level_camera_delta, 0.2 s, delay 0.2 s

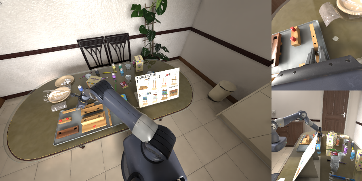R -528 736 394, -66 72 -23, -33 0 94, 15. Base. Camera 769, 0 78 63, 100 0 0

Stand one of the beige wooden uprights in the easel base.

R504459497514488495485 B500500500
